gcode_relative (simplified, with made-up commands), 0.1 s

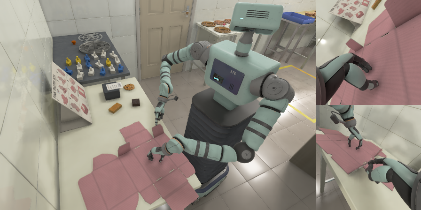R 354 -170 58, 5 35 -93, 97 22 13, 0, tips 27 65 79, 27 96 101, 4 34 54. L 517 24 15, 9 6 -99, -65 76 -2, 32, tips 12 -16 104, 17 -59 105, 4 -60 105. Base. Camera 830 433 871, -44 -60 -67, -83 56 5

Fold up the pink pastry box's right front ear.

T1 G91 G1 X0.1 Y13.5 Z0.2 A-2.6 B-0.1 C0.0 S0.0
T2 G91 G1 X0.0 Y0.0 Z0.0 A0.0 B0.0 C0.0 S44.7
T2 M100 (index) 1.1 -0.9 0.1
